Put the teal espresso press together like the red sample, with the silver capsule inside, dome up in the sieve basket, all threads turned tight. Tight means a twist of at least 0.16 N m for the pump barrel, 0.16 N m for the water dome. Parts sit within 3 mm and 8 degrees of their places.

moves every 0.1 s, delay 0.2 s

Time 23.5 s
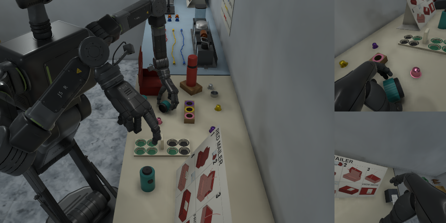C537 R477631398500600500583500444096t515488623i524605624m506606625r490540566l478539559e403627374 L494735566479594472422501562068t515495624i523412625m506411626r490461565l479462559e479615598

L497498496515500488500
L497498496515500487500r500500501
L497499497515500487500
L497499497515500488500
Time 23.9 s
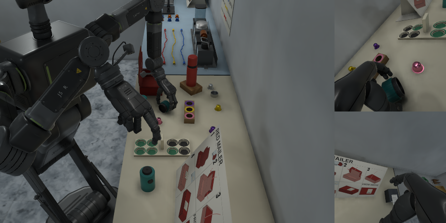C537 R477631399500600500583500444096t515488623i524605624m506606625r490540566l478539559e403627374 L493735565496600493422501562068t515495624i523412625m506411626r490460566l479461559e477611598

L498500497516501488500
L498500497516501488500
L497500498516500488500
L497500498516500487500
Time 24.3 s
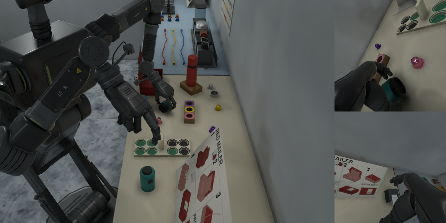C537 R477631398500600500583500444096t515488623i524605624m506606625r490540566l478539559e403627374 L493735565513598514422501562068t515495624i523412625m506411626r490460566l479461560e478614599

L497500497515500488500
L497501497515500488500
L497501497516500488500
L497501497516501487500
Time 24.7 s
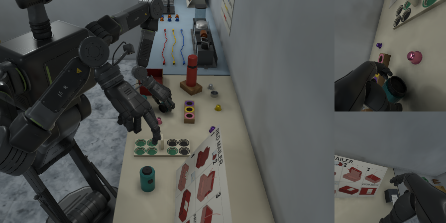C537 R477631399500600500583500444096t515488623i524605624m506606625r490540566l478539559e403627374 L493735565529589535422501562068t515495624i523412625m506411626r490460566l479461560e475625602

L498501497515501487500
L498501497515500488500
L498501498513500490500
L498500498510500493500
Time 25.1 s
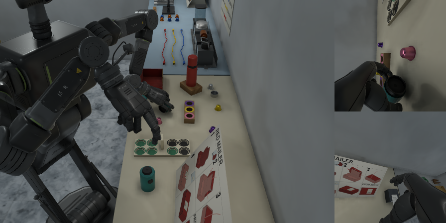C537 R477631399500600500583500444096t515488623i524605624m506606625r490540566l478539559e403627374 L493735565543573553422501563068t515495624i523412625m506411626r490460566l479461560e468642607

L499500499505500496500
L500500499502500498500
hold
hold
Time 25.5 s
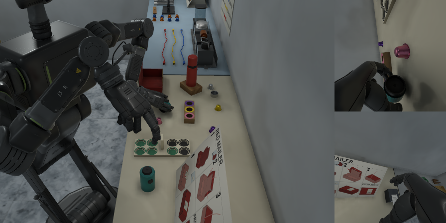C537 R477631399500600500583500444096t515488623i524605624m506606625r490540566l478539559e404627375 L492735565548565560422500562068t515495624i523412625m506411626r490460566l479461560e464649607

L499498499
L499499498t500494500i500506500m500505500
L498500498t500489500i500511500m500511500
L498501498t500488500i500512500m500512500
L498500498t500497500i500501500m500501499
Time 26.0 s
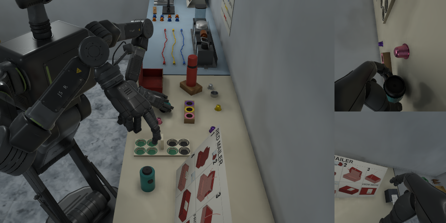C537 R477631399500600500583500444096t515488623i524605624m506606625r490540566l478539559e404627375 L492736564548564560422500563057t515489624i523418625m506417626r490460566l479461560e464650607

Lt501481497i499508499m500505498r500499498l500500498
Lt503465492i499516498m500514496r500500497
Lt505458487i498522496m500519494r500500497l501500497
Lt506460488r500500497
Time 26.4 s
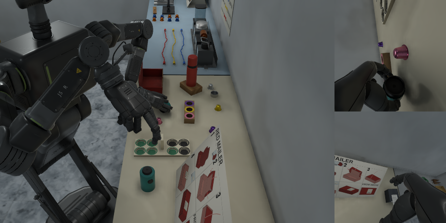C537 R477631399500600500583500444096t515488623i524605624m506606625r490540566l478539559e404627375 L492736564548564560422500563051t514485624i523419625m506420625r490460564l479461558e463650607

Lt506457486i498526495m499523494r500500497l501499498
Lr500500497l500500498
Lm500522494r500500497l500500498
Lt506458486i498524495m500520494l500500498
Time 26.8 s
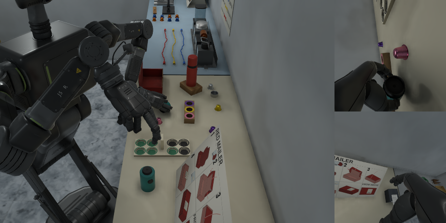C537 R477631399500600500583500444096t515488623i524605624m506606625r490540566l478539559e404627375 L492736564548564560422500563050t514485624i523420625m505421625r490460561l479460555e463650607

Lt506462489i498521496m500517495r500499497l500499498
Lt505467491i498519496m500515496l500499498
L499496499t505468492i499518497m500514497l500499498
L499494499t505469493i499517497m500513497r499499499
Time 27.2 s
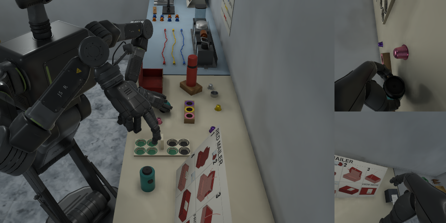C537 R477631399500600500583500444096t515488623i524605624m506606625r490540566l478539559e404627375 L492736564548564560422500563050t514486625i523420625m505421625r490459557l479459552e463650607

L501491500497500502500t503470493l500499499
L501490501494500505500r500499499
L501491501490500508500r500498499
L501494501487500511500t501466491i498519496m500514496
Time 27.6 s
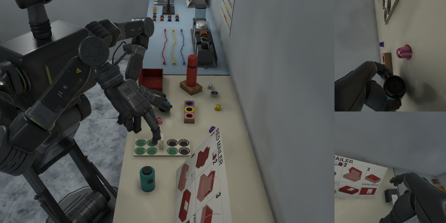C537 R477631399500600500583500444096t515488623i524605624m506606625r490540566l478539559e404627375 L492733564546569556422500563050t517486625i524420625m505422625r490458556l478458551e466644607

L501496502485500512500t501464490i498520496m500515496
L501497502485500512500i498521496m500516496
L502497502484500512500
L502497502484500512500
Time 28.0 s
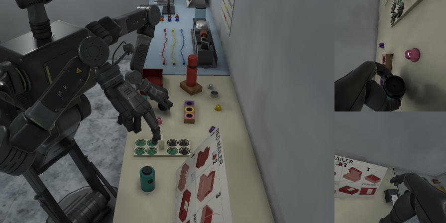C537 R477631399500600500583500444096t515488623i524605624m506606625r490540566l478539559e403627374 L492732564533585541422501563050t516486624i523420625m505422625r490457556l478458551e474627603

L502497502485500512500
L502497502485500513500
L502497503485500513500
L502498503484500513500t502465491i499520497m500515496
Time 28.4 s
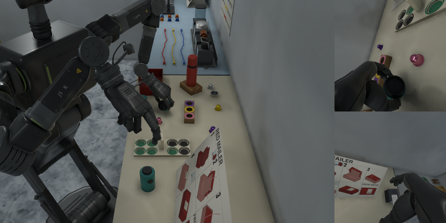C537 R477631399500600500583500444096t515488623i524605624m506606625r490540566l478539559e403627374 L493732564517596520422501563050t516486624i523420625m506422625r490457556l478458551e478613598

L502498502484499512500
L502498503485499512500e497495501
L502498503485500512500
L502499503485500513500
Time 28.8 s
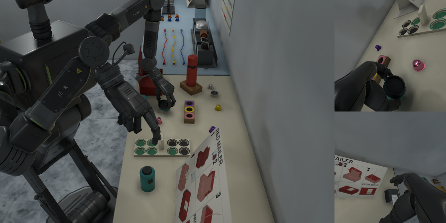C537 R477631399500600500583500444096t515488623i524605624m506606625r490540566l478539559e403627374 L493732565500600498422501563050t516486624i524420625m506421625r490457556l478458551e477609597

L501500502484499513500t502466491m500514496
L501500502484499512500
L501500501484500512500
L501500501484500513500
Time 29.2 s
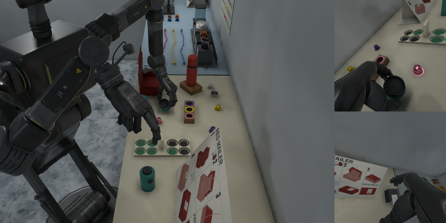C537 R477631399500600500583500444096t515488623i524605624m506606625r490540566l478539559e403627374 L494732566482596477422501562050t515486624i524420625m506421625r490457556l478458551e477611598

L501500502485500513500
L501500502485500513500
L500500501487500510500
L500501501491499508500
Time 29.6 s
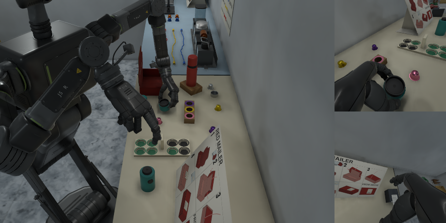C537 R477631399500600500583500444096t515488623i524605624m506606625r490540566l478539559e403627374 L494732566466583457422500563050t515486624i524420625m506421625r490457556l478458551e478619600

L500504500495499504500
L500508500
L499509500500500500500
L499507499
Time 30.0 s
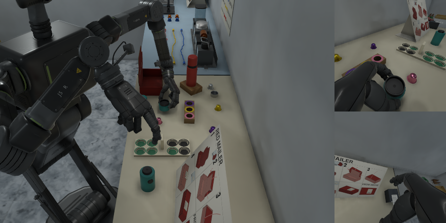C537 R477631399500600500583500444096t515488623i524605624m506606625r490540566l478539559e403627374 L494734566460576449422500562050t515486624i524420625m506421625r490457556l478458551e475626602

L500503499
hold
hold
L499499499
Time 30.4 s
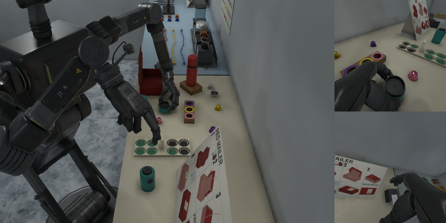C537 R477631398500600500583500444096t515488623i524605624m506606625r490540566l478539559e403627374 L494737566460576449422500562050t515486624i524420625m506421625r490457556l478458551e474629603

hold
L499500500
L499501500
L499502499
L499503499
L500503499
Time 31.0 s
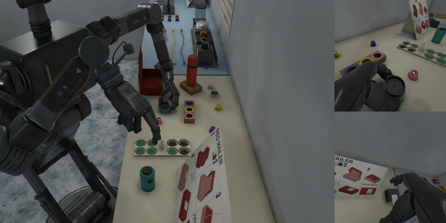C537 R477631399500600500583500444096t515488623i524605624m506606625r490540566l478539559e403627374 L494737566460576449422500562050t515486624i524420625m506421625r490457556l478458551e474630604

L500502500
L500501500
L499501499
hold
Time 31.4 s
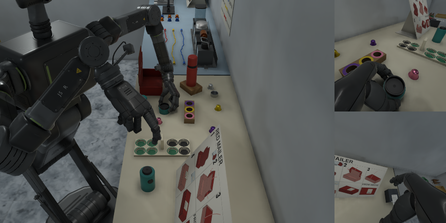C537 R477631399500600500583500444096t515488623i524605624m506606625r490540566l478539559e403627374 L494739566460576449422500562050t516486624i524420625m506421625r490457556l478458551e473631604

L499498500
hold
L499499499
hold
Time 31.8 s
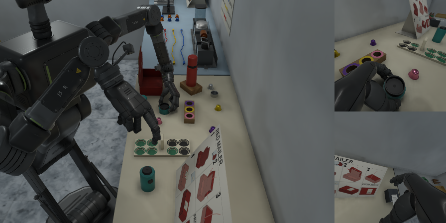C537 R477631399500600500583500444096t515488623i524605624m506606625r490540566l478539559e403627374 L494739566460576450422500562050t515486624i524420625m506421625r490457556l478458551e473631604

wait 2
L499498499t502477496i498513498m500509498
L499498500t500495500i499503500m500502500
L499498500t500501500i500499500m500499500
Lt500501500i501498500
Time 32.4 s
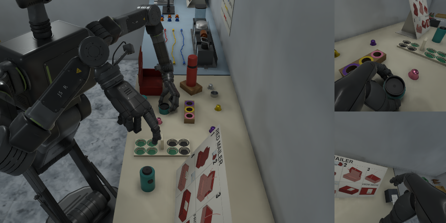C537 R477631399500600500583500444096t515488623i524605624m506606625r490540566l478539559e403627374 L494739566460576449422500562052t515487625i524420625m506421625r490457556l478458551e473631604

Lt500501500i501498500m500498500
L500497500t500502500i500497500m500497500
L504487505t500507499i500494500m500493500r500501502l500501501
L510477509t500504500i499496500m500496500r500504504l501503503
